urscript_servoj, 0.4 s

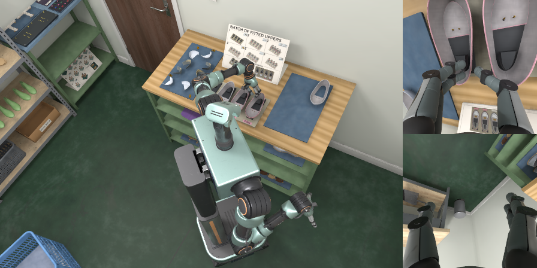R joints -21 9 140 7 -97 -67, 362 -253 166, 37 0 -93, 26 96 10, 126, tips 0 -75 146, 12 74 147, -12 74 147. L joints -2 56 76 72 -77 -77, 414 542 86, 11 -23 -97, -46 85 -25, 15, tips 0 17 146, 12 -16 147, -12 -15 146. Torso joints 875. Base. Camera -78 -556 1726, 5 50 -86, 94 -32 -14
servoj([-0.3631, 0.1611, 2.4445, 0.1168, -1.6974, -1.1664]) # right
rq_move(0) # right
set_thumb([0.000, -0.075, 0.146]) # right
set_index([0.012, 0.074, 0.147]) # right
set_middle([-0.012, 0.074, 0.147]) # right
servoj([-0.0430, 0.9840, 1.3207, 1.2598, -1.3402, -1.3356]) # left
rq_move(225) # left
set_thumb([0.000, 0.017, 0.146]) # left
set_index([0.012, -0.016, 0.147]) # left
set_middle([-0.012, -0.015, 0.146]) # left
set_torso([0.875])
set_base([0.000, 0.000, 0.0000])

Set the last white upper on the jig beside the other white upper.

servoj([-0.3635, 0.1623, 2.4448, 0.1179, -1.6970, -1.1652]) # right
servoj([-0.1015, 1.0261, 1.4731, 1.1761, -1.3395, -0.9559]) # left
rq_move(214) # left
set_thumb([0.000, 0.019, 0.146]) # left
set_index([0.012, -0.018, 0.147]) # left
set_middle([-0.012, -0.018, 0.147]) # left
set_base([0.000, 0.000, 0.0001])
